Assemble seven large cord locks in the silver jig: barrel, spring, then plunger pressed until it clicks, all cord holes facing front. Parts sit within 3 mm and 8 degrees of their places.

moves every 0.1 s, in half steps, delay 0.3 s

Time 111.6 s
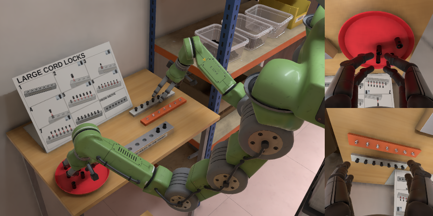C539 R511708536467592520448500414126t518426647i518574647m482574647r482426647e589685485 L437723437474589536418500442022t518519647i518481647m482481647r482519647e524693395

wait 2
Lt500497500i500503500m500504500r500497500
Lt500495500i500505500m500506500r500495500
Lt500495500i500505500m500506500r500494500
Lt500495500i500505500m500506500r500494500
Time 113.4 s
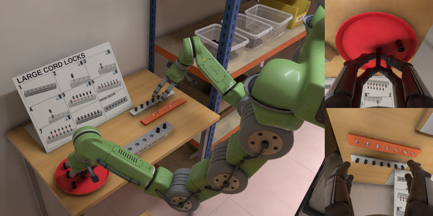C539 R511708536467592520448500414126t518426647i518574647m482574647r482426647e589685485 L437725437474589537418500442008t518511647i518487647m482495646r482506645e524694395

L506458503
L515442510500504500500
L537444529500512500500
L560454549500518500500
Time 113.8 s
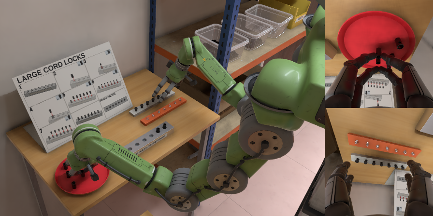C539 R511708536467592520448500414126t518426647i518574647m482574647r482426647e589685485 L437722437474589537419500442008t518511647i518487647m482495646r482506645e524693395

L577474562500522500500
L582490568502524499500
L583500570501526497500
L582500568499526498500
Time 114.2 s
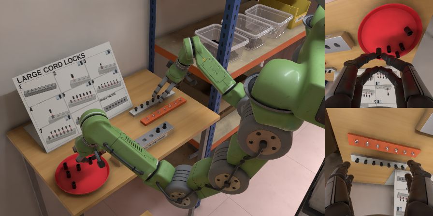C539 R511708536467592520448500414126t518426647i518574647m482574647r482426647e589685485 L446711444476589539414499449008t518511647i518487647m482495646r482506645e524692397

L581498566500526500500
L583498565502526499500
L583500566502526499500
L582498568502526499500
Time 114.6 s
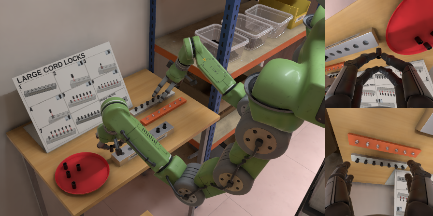C539 R511708536467592520448500414126t518426647i518574647m482574647r482426647e589685486 L463711459484589542406499466008t518511647i518487647m482495646r482506645e531694401

L581498566500526500500
L580498565500524500500
L576500561501522497500
L567502554501520497500
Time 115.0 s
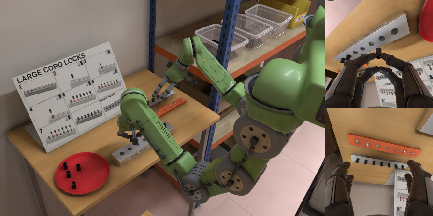C539 R511708536467592520448500414126t518426647i518574647m482574647r482426647e589685485 L480711473492589545401499483008t518511647i518487647m482495646r482506645e536695404

L545510534502514499500
L526518517502508499500
L509514504
hold
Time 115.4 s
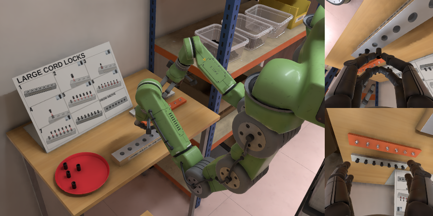C539 R511708536467592520448500414126t518426647i518574647m482574647r482426647e589685485 L495712486499589545400500499008t518511647i518487647m482495646r482506645e540695408

L501500497
hold
hold
L502498499
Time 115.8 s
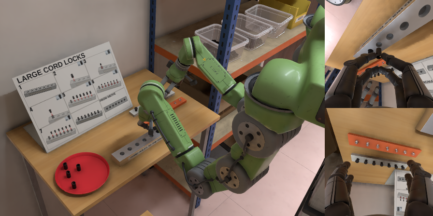C539 R511708536467592520448500414126t518426647i518574647m482574647r482426647e589685486 L497714487501589545400500501008t518511647i518487647m482495646r482506645e541696408

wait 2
L501514497500502500500
L501528497
L501532497501502502500
L502524499
L502514499
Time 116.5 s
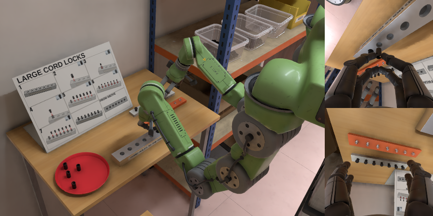C539 R511708536467592520448500414126t518426647i518574647m482574647r482426647e589685486 L497715487501589545400500501008t518511647i518487647m482495646r482506645e542696408

hold
hold
hold
hold
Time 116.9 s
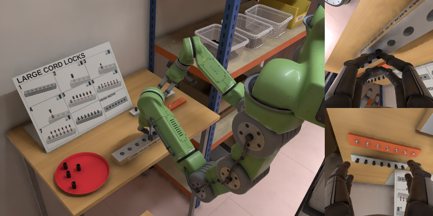C539 R511708536467592520448500414126t518426647i518574647m482574647r482426647e589685486 L497721487501589546400500502008t518511647i518487647m482495646r482506645e543697406

L502500499t500490496i500513495m500511495r500490495
Lt500497499i500505499m500504499r500496499
Lt500501500i500499500m500499500r500501500
L501500497t500501500m500499500r500501500
Lt500502499i500498499m500498499r500502499
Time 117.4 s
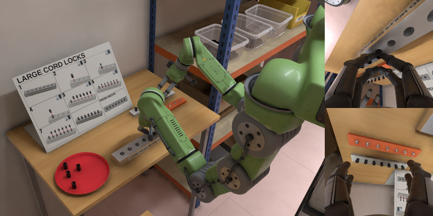C539 R511708536467592520448500414126t518426647i518574647m482574647r482426647e589685486 L497721487501589546400500502008t518511647i518487647m482495646r482506645e543698406

Lt500502500i500498500m500498500r500502500
L502496499t500505500i500494500m500493500r500507500
L502490499t500506500i500494500m500490501r500509501
L502480499t500504500i500497500m500491501r500508501
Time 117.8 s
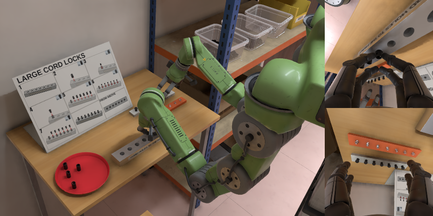C539 R511708536467592520448500414126t518426647i518574647m482574647r482426647e589685486 L497721487501589546400500502013t518514647i518485647m482493646r482508645e543698406

L498472497r500505501
L483474482i500501500m500497500
L462480462500498500500r500502500
L441490441499496498500
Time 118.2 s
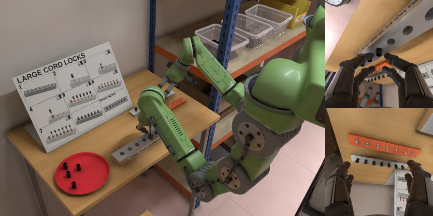C539 R511708536467592520448500414126t518426647i518574647m482574647r482426647e589685486 L497719487501589546400500502023t518519647i518480647m482483647r482517646e543697407

L427496429499496498500
L420500424500496500500
L422500423498496501500
L422498423498496501500
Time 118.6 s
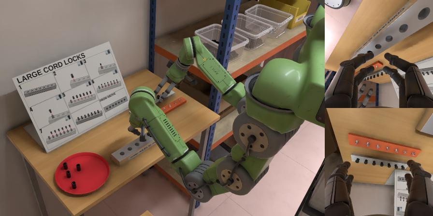C539 R511708536467592520448500414126t518426647i518574647m482574647r482426647e589685486 L488715478501589545400500500023t518520647i518481647m482481647r482519646e540696405

L422498423498496501500
L422500423500496500500
L423498424499496503500
L422498423499494503500
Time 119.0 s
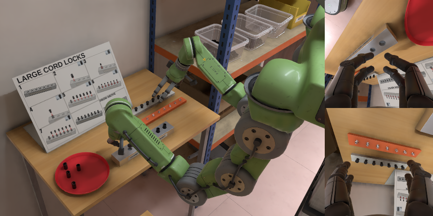C539 R511708536467592520448500414126t518426647i518574647m482574647r482426647e589685486 L471715462499589545400501498023t518520647i518481647m482481647r482519646e533695401

L422498423498494501500
L422498423
L425498425498496501500
L430502429
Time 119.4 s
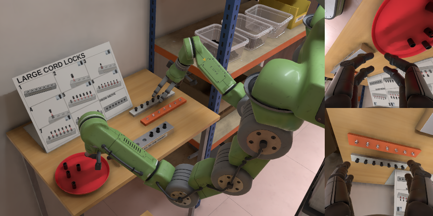C539 R511708536467592520448500414126t518426647i518574647m482574647r482426647e589685486 L454715446498589546400500495023t518520647i518481647m482481647r482519646e524692397

L437504437499496503500
L457514457499496503500
L481522479
L497518495
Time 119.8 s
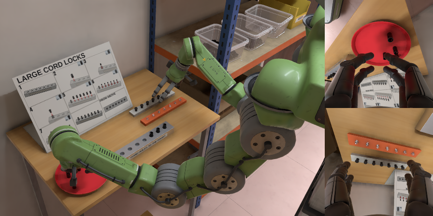C539 R511708536467592520448500414126t518426647i518574647m482574647r482426647e589685485 L438716430497589545400501493023t518520647i518481647m482481647r482519646e514686392

hold
L503498501
hold
hold
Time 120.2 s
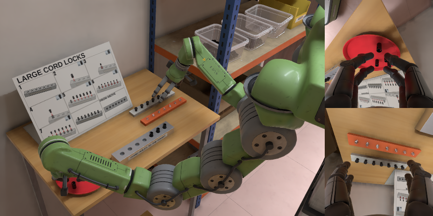C539 R511708536467592520448500414126t518426647i518574647m482574647r482426647e589685485 L434720426496589545400500491023t518520647i518481647m482481647r482519646e510684390

L503510501
L503522501
L503526501
L503518501
L503508501
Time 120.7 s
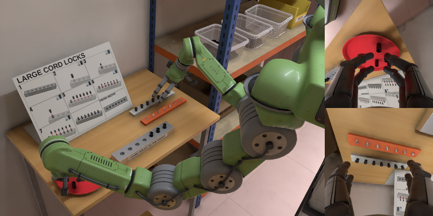C539 R511708536467592520448500414126t518426647i518574647m482574647r482426647e589685485 L434720426496589545400500491023t518520647i518481647m482481647r482519646e511685390

L502502499
hold
hold
Lt500496500i500503500m500503500r500497500
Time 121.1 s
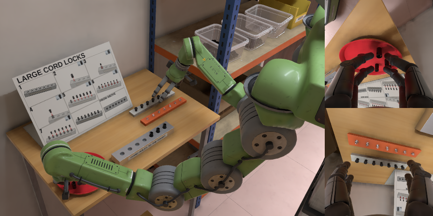C539 R511708536467592520448500414126t518426647i518574647m482574647r482426647e589685485 L434725426496589545400500491023t518520647i518481647m482481647r482519646e512686390

Lt500494500i500505500m500505500r500495500
Lt500494500i500505500m500505500
Lt500494500i500505500m500505500r500495500
Lt500494500i500505500m500505500r500495500
Lt500499499i500501500m500505500r500495500
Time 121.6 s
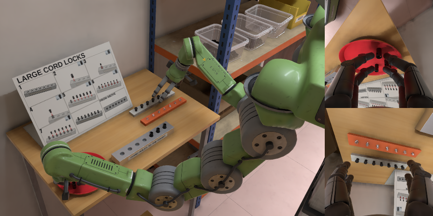C539 R511708536467592520448500414126t518426647i518574647m482574647r482426647e589685485 L434725426496589545400500491017t518516647i518483647m482483647r482517647e512686390

L503498501m500505500r500495500
Lm500505500r500495500
Lm500505500r500495500
Lt500497499i500505498m500503499r500498499
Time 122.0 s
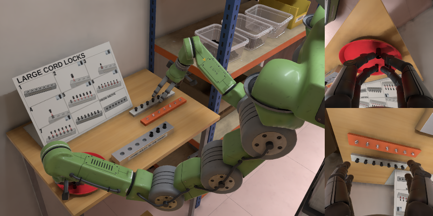C539 R511708536467592520448500414126t518426647i518574647m482574647r482426647e589685485 L434725426496589545400500491010t518512648i518485648m482489647r482511647e512686390

Lt500493498i500511496m500508496r500492496
Lt500489496i500517493m500514492r500486493
Lt500488495i500518492m500515492r500485492
L502496499m500515492r500485492
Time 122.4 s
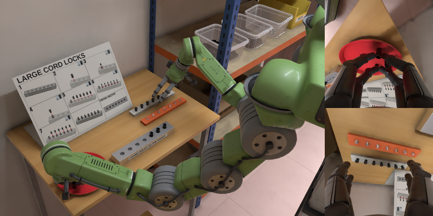C539 R511708536467592520448500414126t518426647i518574647m482574647r482426647e589685485 L434725426496589545400500491011t518513647i518485647m482493647r482507647e512686390

L502488499t500488495
L503476501i500517493
L507458505
L516444512
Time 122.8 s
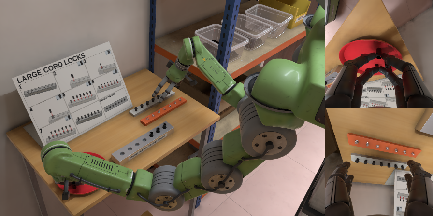C539 R511708536467592520448500414126t518426647i518574647m482574647r482426647e589685485 L434725426496589545400500491008t518512647i518487646m482495646r482506646e512686390

L537442532500502500500
L558454554
L573474569501504497500
L579490575501506497500
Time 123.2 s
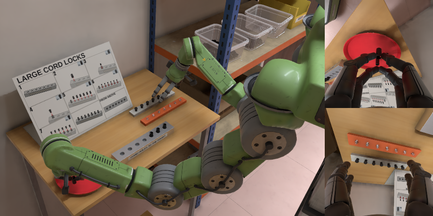C539 R511708536467592520448500414126t518426647i518574647m482574647r482426647e589685485 L435717427495589545400499491008t518511647i518487647m482495646r482506646e511684391

L579498575
L579500575500504500500
L581500574500506500500
L581500574
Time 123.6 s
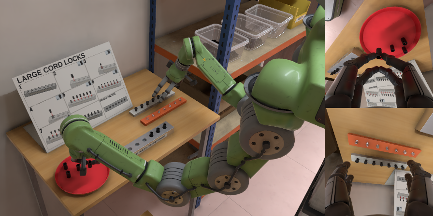C539 R511708536467592520448500414126t518426647i518574647m482574647r482426647e589685485 L448711440497589545400500493008t518511647i518487647m482495646r482506646e518688395

L580498572502504499500
L580498572502504499500
L577498571502506499500
L577500571
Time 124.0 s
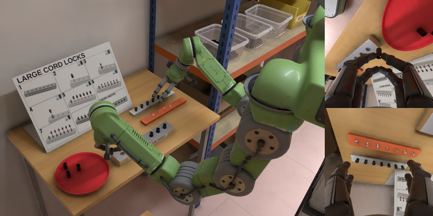C539 R511708536467592520448500414126t518426647i518574647m482574647r482426647e589685485 L465711456497589545400499496008t518511647i518487647m482495646r482506646e528692400

L572500567502504499500
L565502558502504499500
L544510537
L524518518
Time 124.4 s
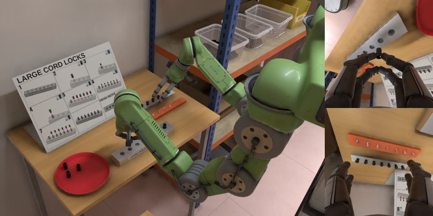C539 R511708536467592520448500414126t518426647i518574647m482574647r482426647e589685485 L481711471499589545400499499008t518511647i518487647m482495646r482506646e535694404

L508514507
L503504501
hold
hold
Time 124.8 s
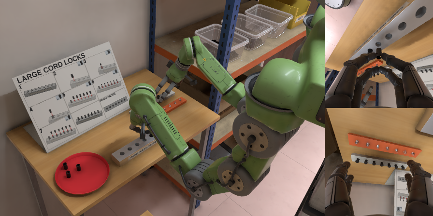C539 R511708536467592520448500414126t518426647i518574647m482574647r482426647e589685485 L490713480500589545400500500008t518511647i518487647m482495646r482506646e539695406

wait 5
L501510497
L501522497500502500500
L501524497
L501520497
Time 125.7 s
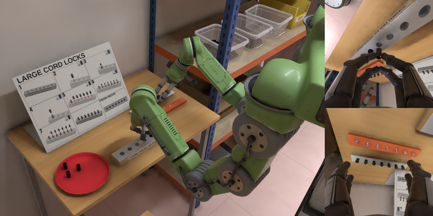C539 R511708536467592520448500414126t518426647i518574647m482574647r482426647e589685486 L490714480500589546400500501008t518511647i518487647m482495646r482506646e540695406

L502518499
L502516499t500487494
hold
hold
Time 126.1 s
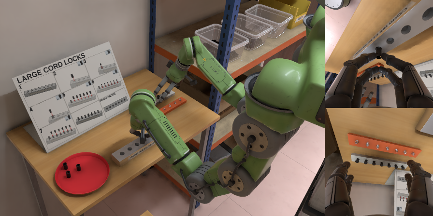C539 R511708536467592520448500414126t518426647i518574647m482574647r482426647e589685486 L490719480501589545400500502008t518511647i518487647m482495646r482506646e541696405

hold
L502500499t500494498i500509497m500508497r500492497
Lt500501500i500501500m500501500r500499500
Li500499500m500499500r500501500
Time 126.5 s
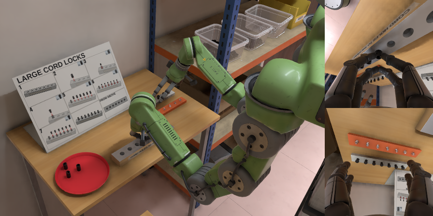C539 R511708536467592520448500414126t518426647i518574647m482574647r482426647e589685486 L490721480501589545400500501008t518511646i518487647m482495646r482506646e541697404

Lt500501500i500498500m500499500r500501500
Lt500501499i500498499m500498499r500502499
Lt500503499i500497499m500498499r500502499
L502496499t500507500i500494500m500489500r500510500
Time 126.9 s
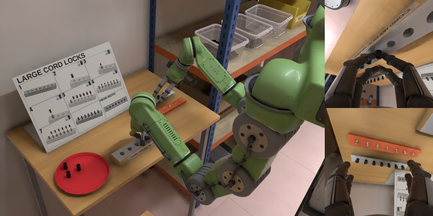C539 R511708536467592520448500414126t518426647i518574647m482574647r482426647e589685486 L490721480501589546400500501011t518513647i518486647m482494647r482507646e541697404

L502490499t500505501
L501480497i500498500r500508501
L498474497500498500500i500501500
L488476491500490500500
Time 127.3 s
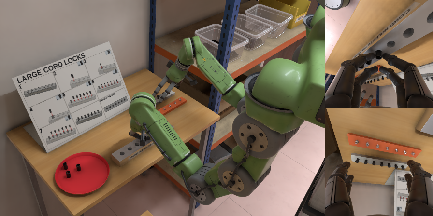C539 R511708536467592520448500414126t518426647i518574647m482574647r482426647e589685486 L490721480501589545400500501018t518516646i518482646m482490646r482511646e541697404

L477480483500480500500i500501500m500499500
L463488475500470500500r500501500
L454496468500464500500
L451500466500460500500
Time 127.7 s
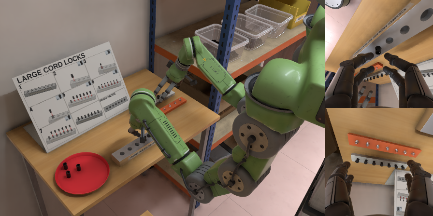C539 R511708536467592520448500414126t518426647i518574647m482574647r482426647e589685486 L489717480499589546400500499022t518519647i518481647m482482646r482518646e540696405

L450500464498460501500
L451498466498460501500
L451498466500460500500
L451498466500460500500
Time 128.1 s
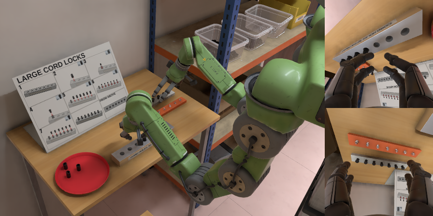C539 R511708536467592520448500414126t518426647i518574647m482574647r482426647e589685486 L480715474489589544403500474022t518519647i518481647m482481646r482519646e540696403

L452498465500460500500
L452498465499460503500
L452500465499460503500
L452500465500460500500
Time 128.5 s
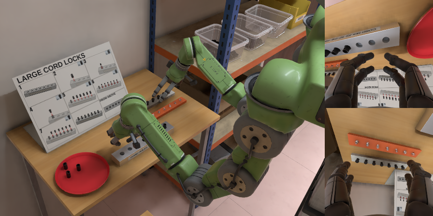C539 R511708536467592520448500414126t518426647i518574647m482574647r482426647e589685486 L469715466477589539415501448022t518519647i518481647m482481646r482519646e538696402

L452498465500460500500
L451496466498460501500
L451498463498460501500
L452498465500460500500
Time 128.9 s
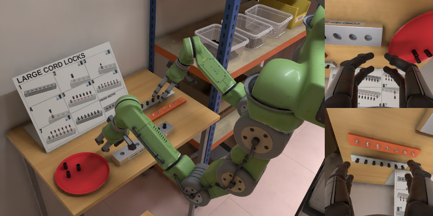C539 R511708536467592520448500414126t518426647i518574647m482574647r482426647e589685486 L458716459467589531433500426022t518519647i518481647m482481646r482519646e536696402

L454500464500460500500
L452498465499460503500
L454498464499460503500
L452496465500460500500
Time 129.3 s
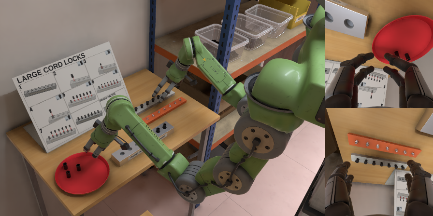C539 R511708536467592520448500414126t518426647i518574647m482574647r482426647e589685485 L448716451460589520457500410022t518519647i518481647m482481646r482519646e532694403

L454498464500460500500
L454498464500460500500
L455500466498462501500
L458498466498464501500
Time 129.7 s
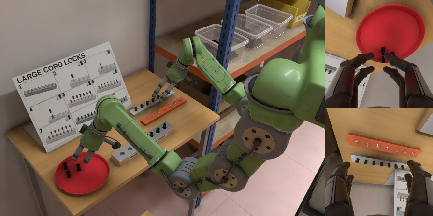C539 R511708536467592520448500414126t518426647i518574647m482574647r482426647e589685485 L437715444456589507484500401022t518519647i518481647m482481646r482519646e526692405

L462502469499466503500
L474514478501476502500
L487524489500488500500
L497518495500496500500
